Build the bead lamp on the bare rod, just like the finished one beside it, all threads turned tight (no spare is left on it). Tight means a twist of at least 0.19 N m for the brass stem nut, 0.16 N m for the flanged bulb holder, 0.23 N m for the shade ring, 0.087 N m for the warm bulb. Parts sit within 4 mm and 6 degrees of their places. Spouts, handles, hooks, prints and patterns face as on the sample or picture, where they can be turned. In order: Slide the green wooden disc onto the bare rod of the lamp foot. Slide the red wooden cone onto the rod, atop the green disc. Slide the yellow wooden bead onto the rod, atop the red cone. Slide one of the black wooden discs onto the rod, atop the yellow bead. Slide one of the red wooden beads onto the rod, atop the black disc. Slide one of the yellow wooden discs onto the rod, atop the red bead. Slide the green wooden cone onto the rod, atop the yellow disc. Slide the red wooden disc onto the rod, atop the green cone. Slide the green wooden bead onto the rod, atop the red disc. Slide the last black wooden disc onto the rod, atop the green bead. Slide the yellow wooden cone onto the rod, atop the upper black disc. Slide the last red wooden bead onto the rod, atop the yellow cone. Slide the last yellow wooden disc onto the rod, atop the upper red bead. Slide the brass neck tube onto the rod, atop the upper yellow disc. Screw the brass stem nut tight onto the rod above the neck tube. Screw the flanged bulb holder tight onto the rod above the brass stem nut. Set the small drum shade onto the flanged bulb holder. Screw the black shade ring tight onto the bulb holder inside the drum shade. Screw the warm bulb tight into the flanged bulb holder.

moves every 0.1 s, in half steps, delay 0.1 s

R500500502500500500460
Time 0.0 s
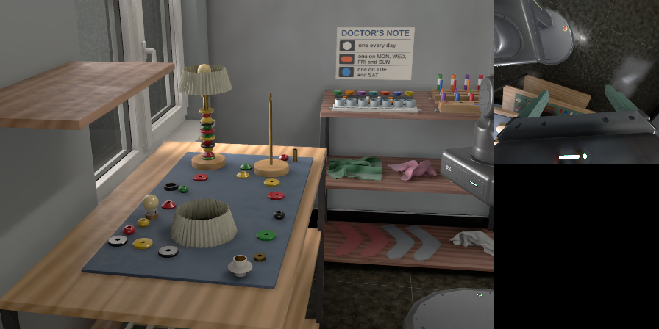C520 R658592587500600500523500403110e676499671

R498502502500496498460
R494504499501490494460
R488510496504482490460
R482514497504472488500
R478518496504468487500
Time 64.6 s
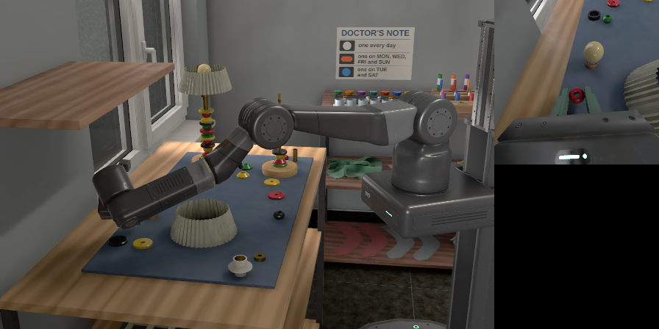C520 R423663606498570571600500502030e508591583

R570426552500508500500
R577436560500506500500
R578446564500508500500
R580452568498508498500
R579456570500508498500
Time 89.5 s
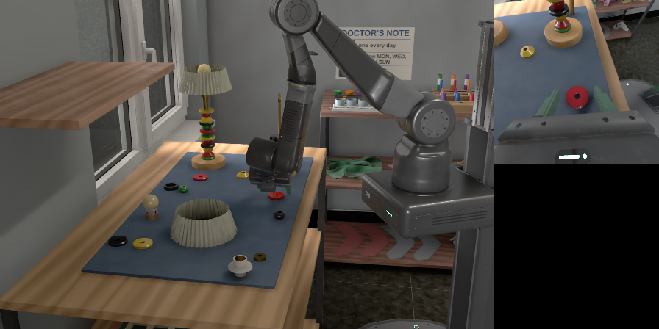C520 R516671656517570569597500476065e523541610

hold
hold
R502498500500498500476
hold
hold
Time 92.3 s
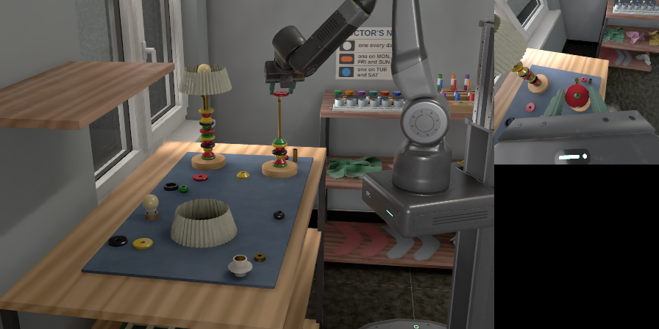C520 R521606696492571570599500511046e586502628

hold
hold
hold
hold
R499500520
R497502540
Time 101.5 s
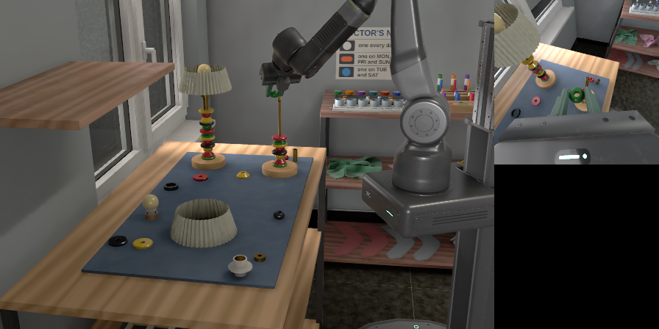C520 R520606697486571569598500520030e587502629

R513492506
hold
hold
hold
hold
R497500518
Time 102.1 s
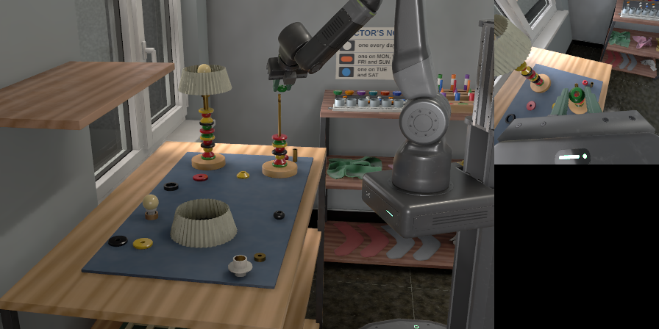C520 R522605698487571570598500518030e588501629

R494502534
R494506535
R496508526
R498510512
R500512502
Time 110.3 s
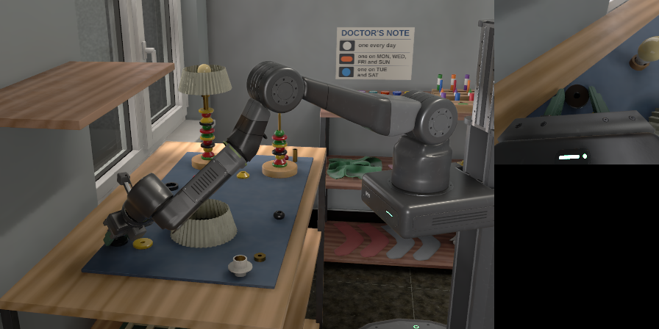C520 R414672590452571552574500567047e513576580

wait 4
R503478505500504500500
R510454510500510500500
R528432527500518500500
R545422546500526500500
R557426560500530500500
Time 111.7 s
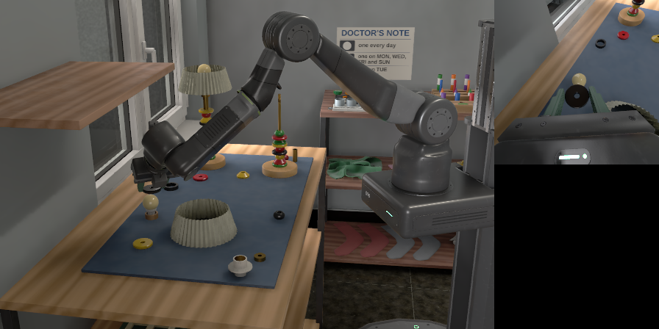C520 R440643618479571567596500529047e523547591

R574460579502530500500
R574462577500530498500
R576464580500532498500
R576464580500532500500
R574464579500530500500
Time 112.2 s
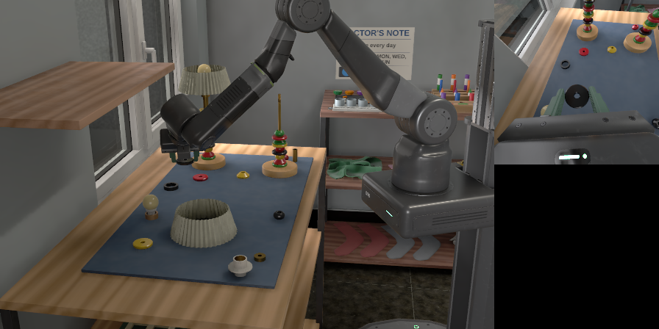C520 R461633640499571570600500501047e530534602

R574464577500530500500
R574464577500530500500
R574462577502530498500
R572464577500530498500
R572464577500530500500
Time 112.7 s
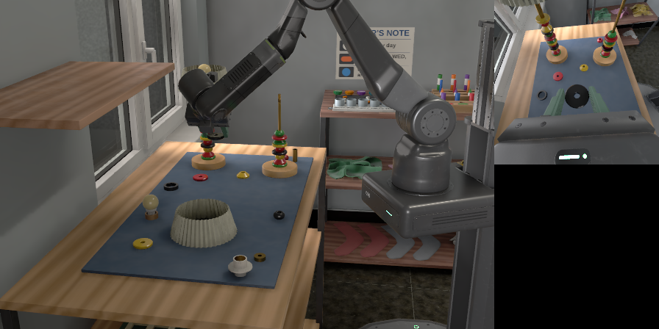C520 R479624659517571568597500475047e539525614

R572464577500530500500
R572462575502530498500
R571462575502530498500
R571462575500530500500
R572462575500530500500
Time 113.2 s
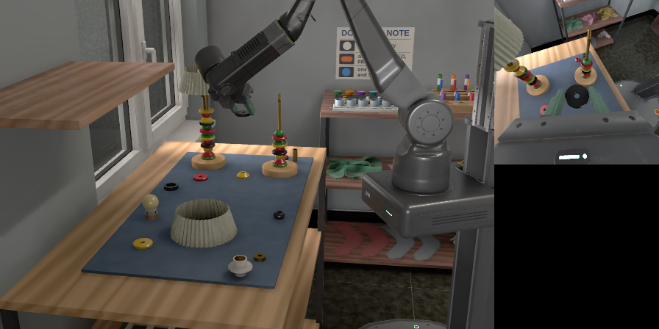C520 R500613683538571559584500446047e547518626

R571462573500530500500
R564464566502528500500
R555468556502524498500
R540478539500516498500
R524486524500510500500
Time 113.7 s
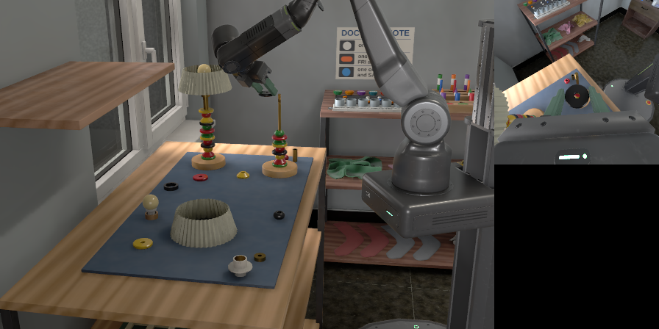C520 R514606697550571550571499430047e554515636

R512492510
hold
hold
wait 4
R503498496
R503498494
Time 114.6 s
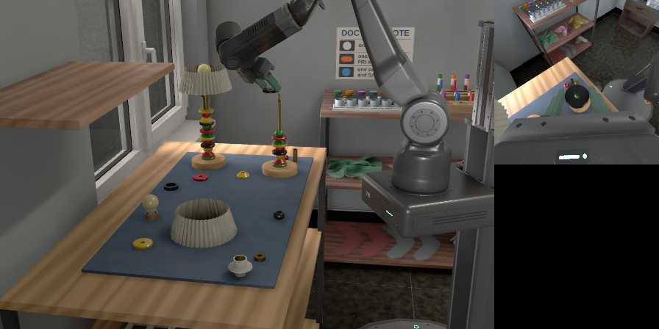C520 R515605699551571549570500429047e555514636

hold
hold
hold
R520500516
R535502532
R537506533
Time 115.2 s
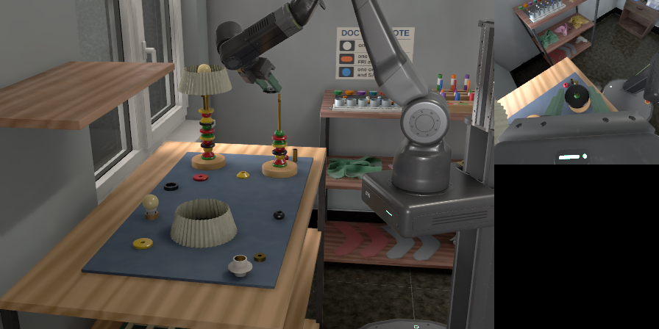C520 R519606702551571549570500429047e556514638

R529510523
R514512511
R506510503
R502512498
R502520498
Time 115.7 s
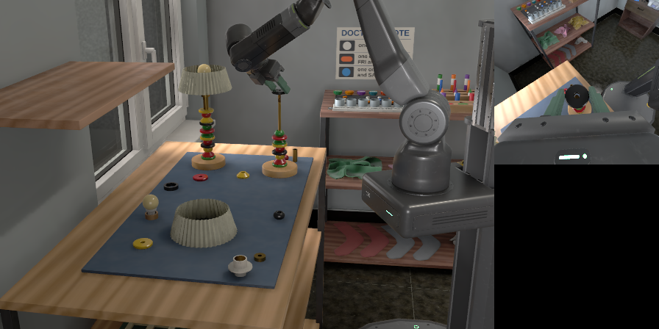C520 R522609705551571549570500429047e557514640

R502536498
R502554498
R500572498
R502586498
R502582498
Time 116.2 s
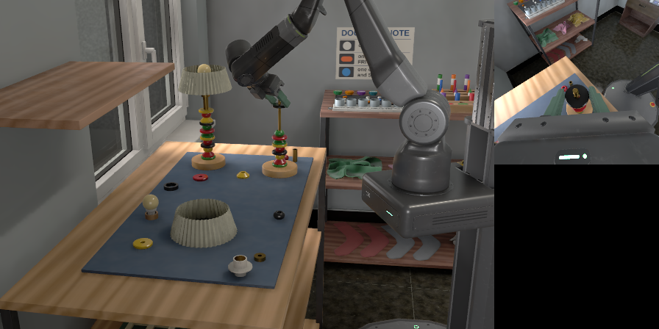C520 R522626705551571549570500429047e548520643

R502568498
R502544498
R502524498500500500511
hold
hold
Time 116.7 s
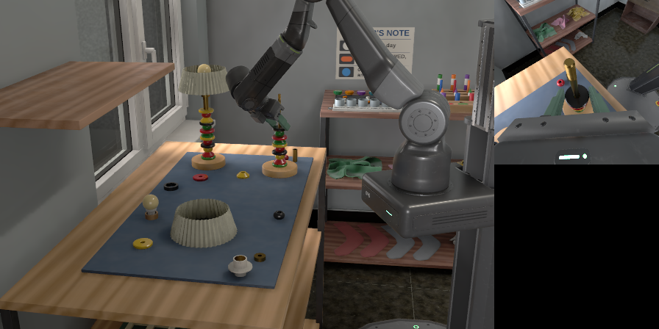C520 R522637705551570549570499429047e541526646

hold
hold
hold
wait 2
R487492484
R472488471
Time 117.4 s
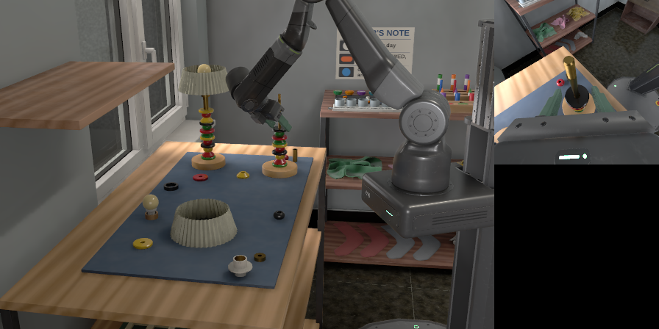C520 R522637705551571549570499428058e541526645

R471496469500508500500
R471510477500518500500
R460536485500528500500
R447560489500534502500
R439576492500536500500
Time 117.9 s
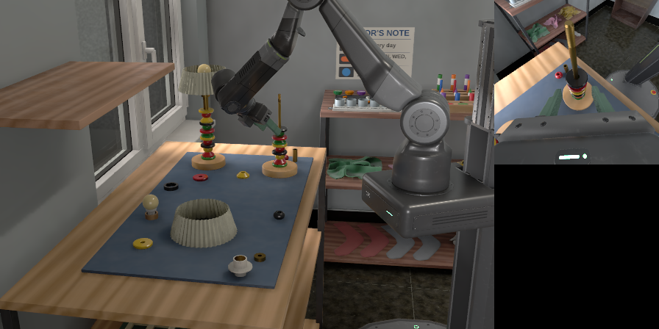C520 R511642699558571540557500418058e530536645

R437580491500534500500
R441576492500530500500
R450564494500526502500
R466546496500518502500
R480528497500512500500
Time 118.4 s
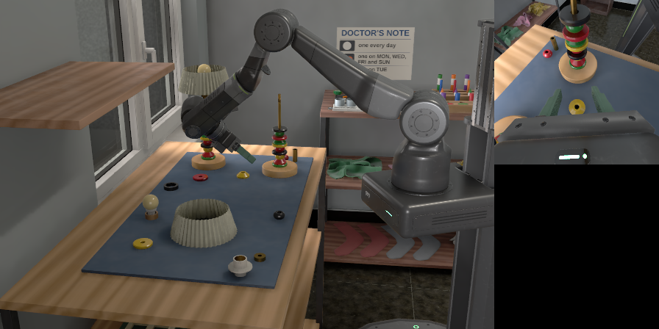C520 R494663697568571521531499405058e515560650

R490512496
hold
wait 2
R502498500
hold
hold
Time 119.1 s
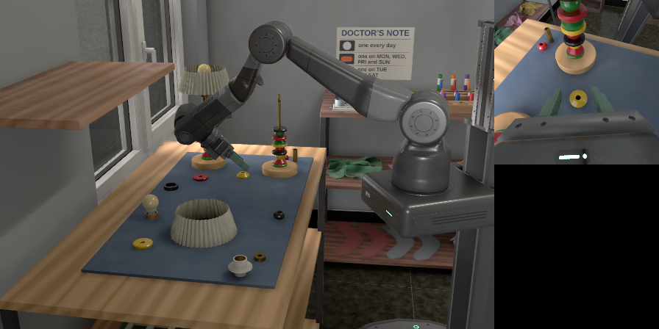C520 R493664697568570520528499404058e513563651

hold
R504516499
R505532497
R505534497
R502524498
R502512498
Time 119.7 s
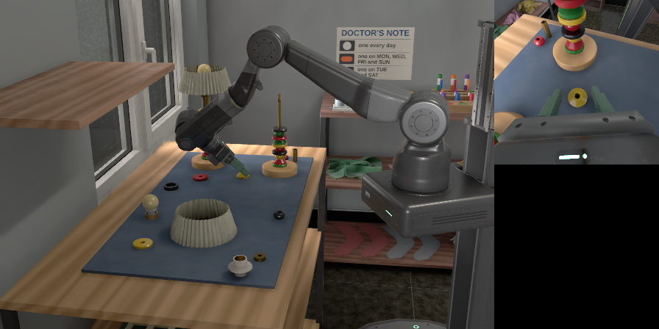C520 R493671697568570520528499404058e512568651

hold
R502498498
R502498498502500502476
hold
R502498500500500500500
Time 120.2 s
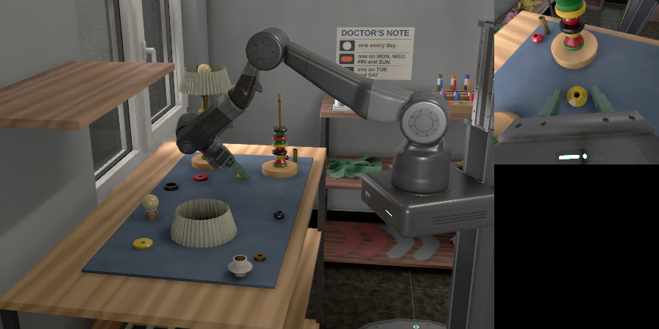C520 R493672697568571520528500404058e512567651

hold
hold
R502498498
hold
R502498498500500500493
R502498498500500500504
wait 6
R506490489500506500500
R515478474500516500500
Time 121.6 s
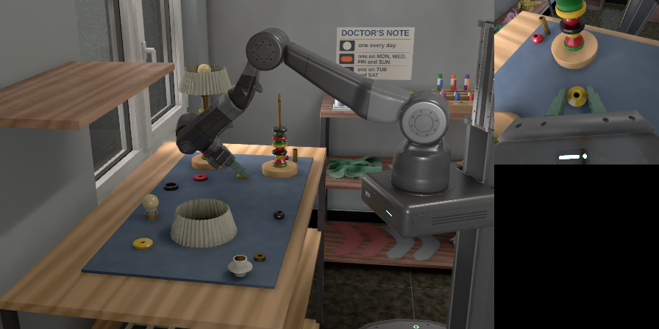C520 R494672696568571519528500404039e512567651

R532456455500524500500
R547438437500532500500
R552426432500536500500
R551424438500538500500
R549426448500540500500
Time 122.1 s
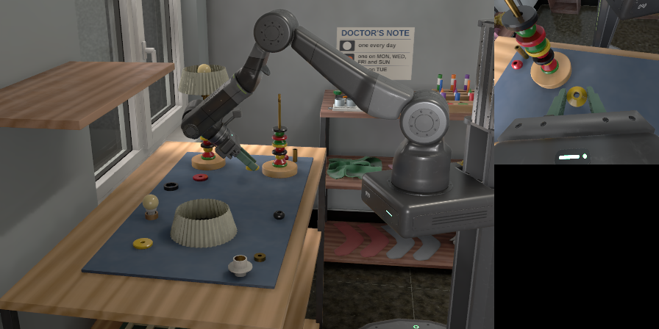C520 R504657682571571501501500400039e521549648

R546430455498538500500
R542432465498538500500
R539436472500538500500
R536438480500538498500
R533442485498538498500
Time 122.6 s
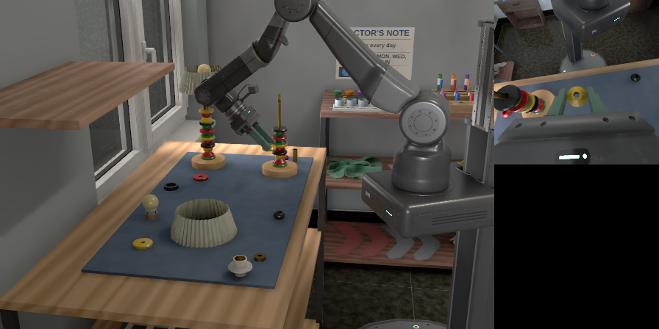C520 R515639672566571476466500406039e534533649

R530446491498538500500
R527448496500538500500
R524450500500538500500
R522452504500538500500
R521456510500536500500
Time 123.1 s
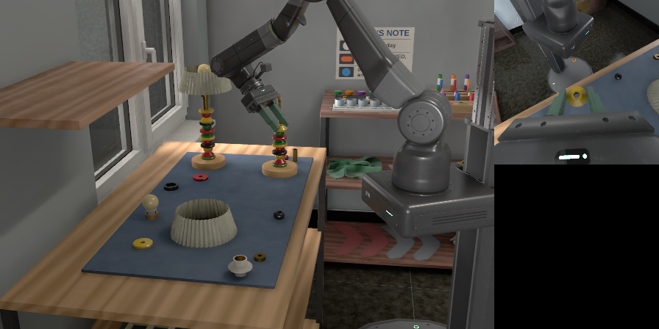C520 R522625671553571453434500425039e548523653

R518458513500536500500
R516460515500538500500
R513462518500538500500
R512464522500536500500
R510466524500536500500
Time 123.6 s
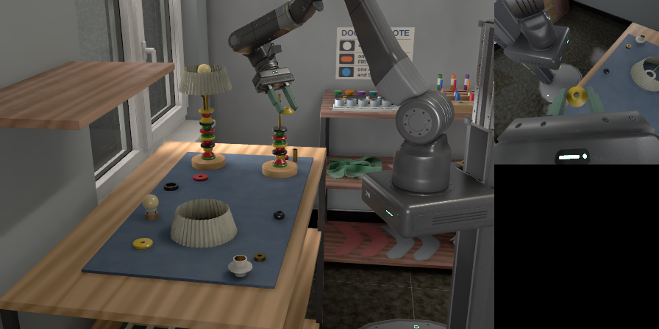C520 R526613676531571437410500456039e559517657

R509470528500538500500
R507472530500538500500
R505476531500536500500
R505478533500536500500
R502480537500538500500
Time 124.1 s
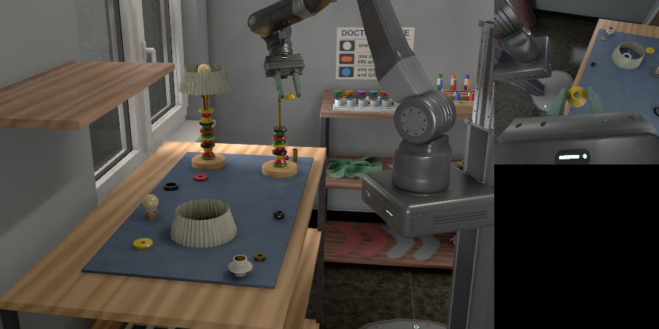C520 R528607684510571430401500487039e568515661

R502482539500538500500
R500486538500536500500
R497488540500536500500
R497492540502538500500
R497496542502538500500
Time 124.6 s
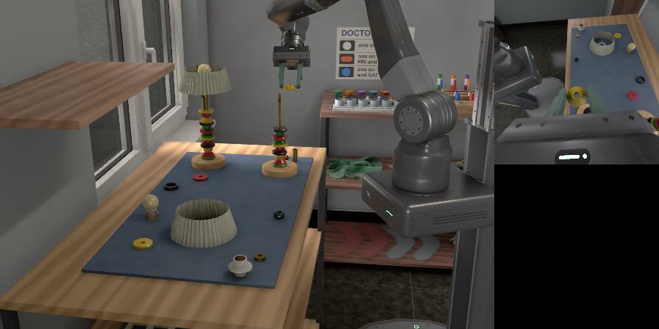C520 R527602696484570431403501523039e575514665

R495502542500536502500
R493506541500536502500
R492510535500534500500
R491512529500530500500
R495512519502522500500
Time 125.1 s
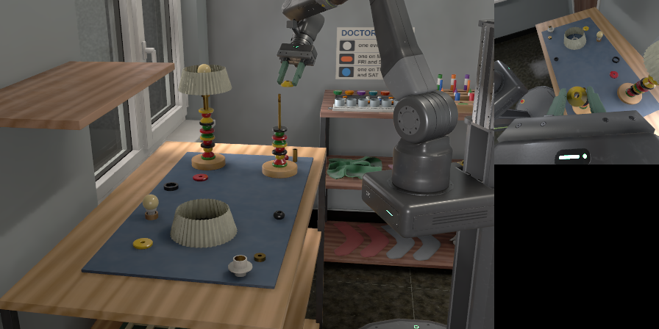C520 R525604708460570441417500556039e579514668

R498508510502512500500
R500502502500506500500
R498500500
hold
hold
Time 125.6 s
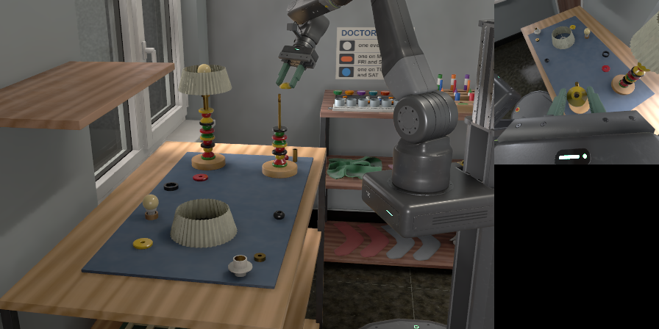C520 R525606709457570444421500561039e580514668

hold
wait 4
R487500482
R475502465
R475504465
R482508475
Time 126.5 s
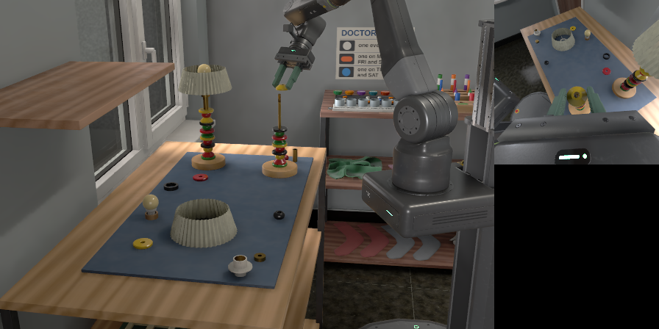C520 R520607704457570444421500561039e579513666

R490512486
R497514493
R500518498
R502528498
R502556498
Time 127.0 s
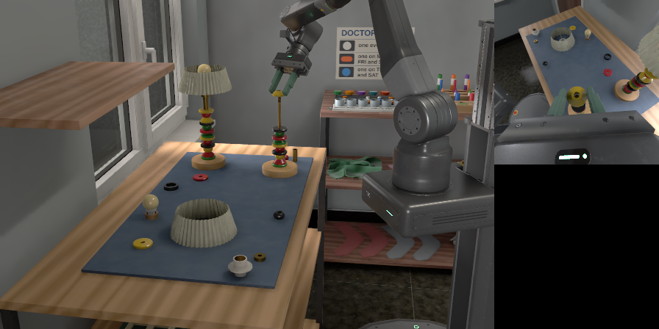C520 R519612702457570444421500561039e577514667

R500582498
R500592498
R500586498
R500560498
R500534498502500498512
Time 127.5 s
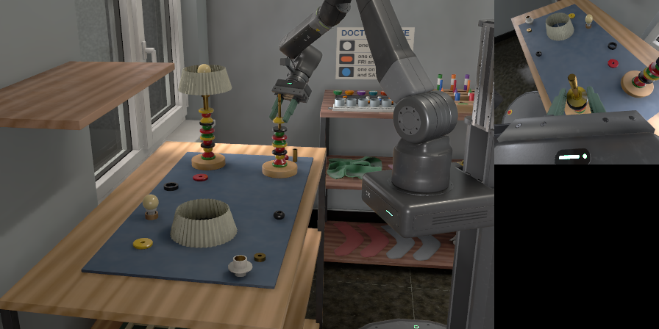C520 R519634702457570443421500561039e570523677

R500514498
hold
hold
hold
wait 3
R514492515
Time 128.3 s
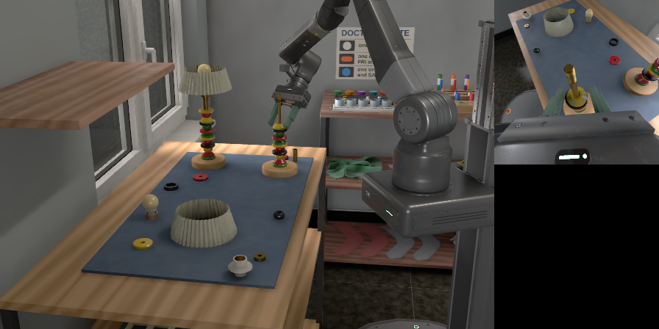C520 R519635702457571444421500561051e569523678

R526488529500502500500
R527490533500508502500
R519496530500518500500
R515504529500528500500
R514512527500534500500
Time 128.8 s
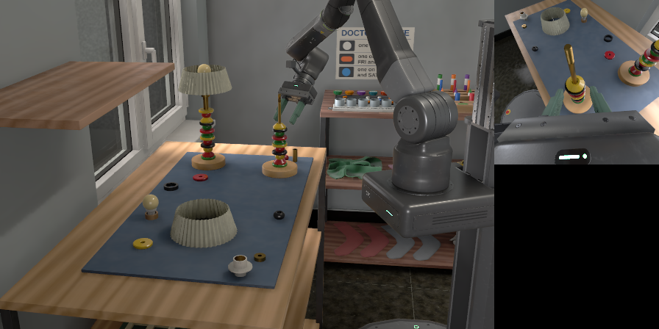C520 R525634711450571450429500571051e575523680

R511520528500538500500
R507524528500538500500
R506530527500538500500
R506532527502538500500
R502534525502538500500
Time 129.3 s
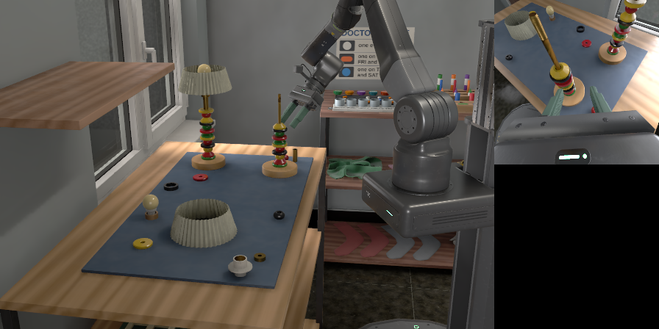C520 R527641718436570468456500590051e579523683

R500536522500538500500
R498538522500538500500
R496538522500538498500
R497538520500538498500
R495538519500536500500
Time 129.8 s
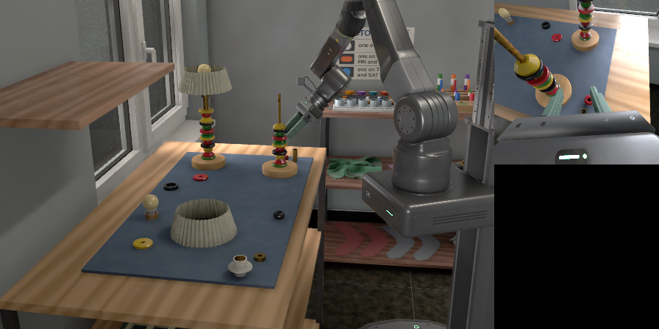C520 R526651725430571493491501600051e579526687

R494540521502536500500
R494538521502538500500
R495534519500536500500
R495528517500530500500
R496520511500520500500
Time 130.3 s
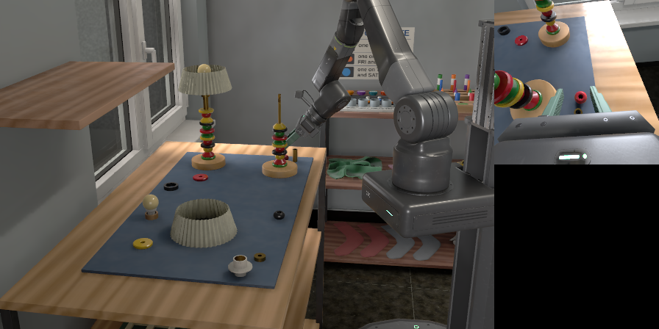C520 R525662731432571517525500597051e576531692

R499512506502512500500
R500504502502506500500
R502500500500502500500
R500500498
hold
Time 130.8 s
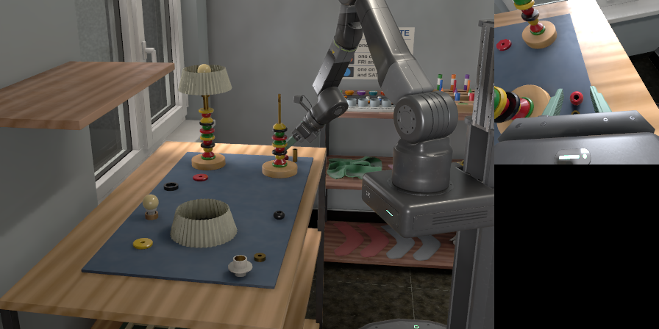C520 R524664733433571523533500594051e575533693

hold
R500498498
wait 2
R499516496
R497532495
R498534498
R500526498
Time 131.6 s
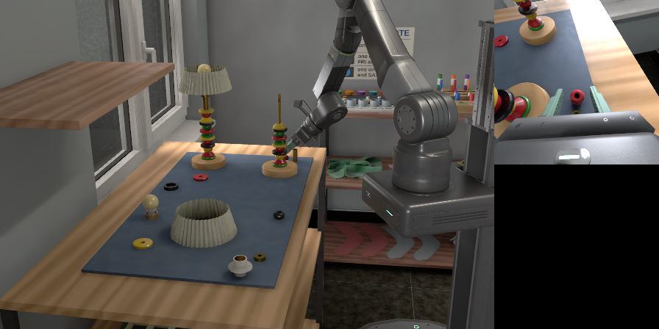C520 R524670733433571523533500594051e574537696

R500514498
hold
hold
R500498498500500500474
hold
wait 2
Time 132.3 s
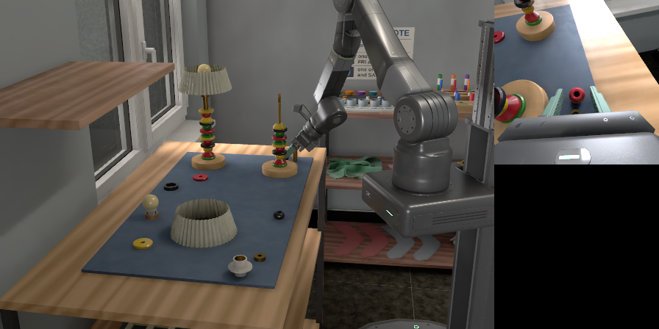C520 R524672732433571523533500594047e574539698

hold
hold
hold
R500498498500500500494
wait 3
R500482498500498500500
R501460496500494500500
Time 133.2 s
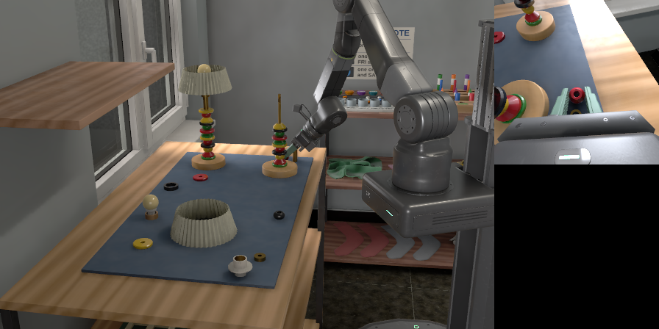C520 R524671732433571523533501594030e574537697

R502432490500486500500
R501410484500480500500
R504400478500476500500
R507402471500472500500
R510404465500470500500
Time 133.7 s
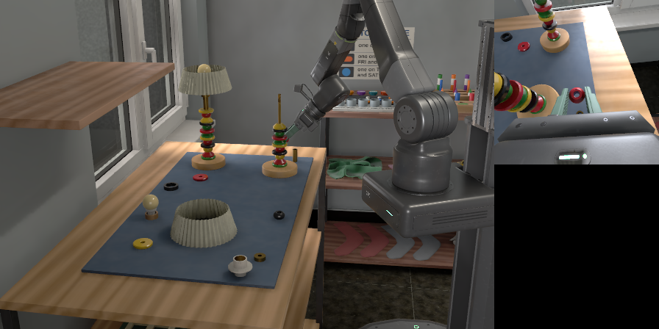C520 R525649729430571511516500599030e580521681

R511406459500468500500
R514406454500466500500
R514408452500468500500
R510408451500470500500
R502410450500472500500
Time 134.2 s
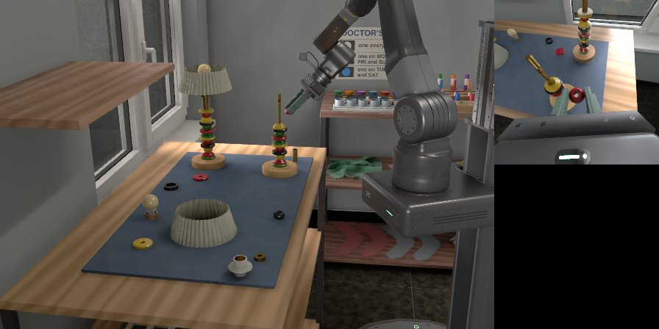C520 R528624717430571490486500599030e588509662

R494422452500474500500
R487436459500476502500
R487456471498482502500
R489474480500488500500
R494490489
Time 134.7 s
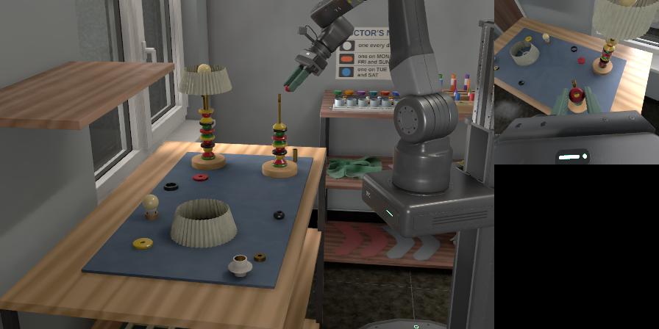C520 R526606707434571476466500594030e591505652

hold
hold
hold
hold
R485500491
R468502486
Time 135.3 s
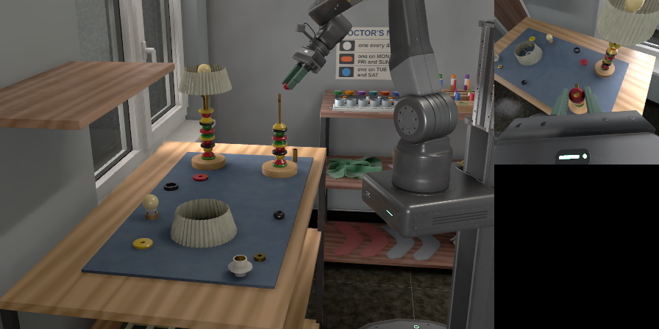C520 R525606706434571475465500594030e590505652

R466504486
R476506488
R487510494
R496514497
R500516498
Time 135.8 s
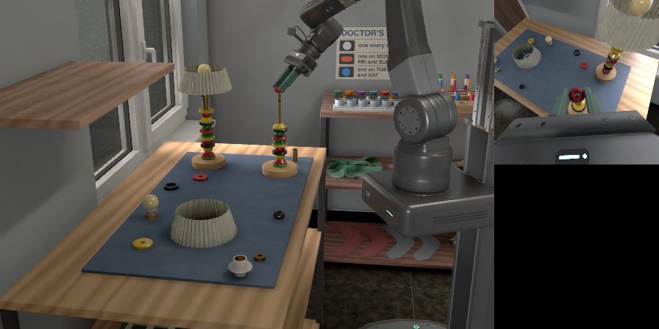C520 R519608704434571475465500594030e587506653

R502522498
R502546498
R500570498
R500580498
R501576496
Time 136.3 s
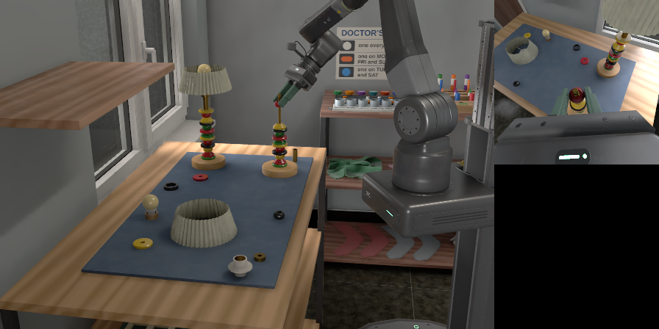C520 R519625703434571475465500594030e582510661

R500554498500500500500
R502530498500500500513
R502512498
hold
hold
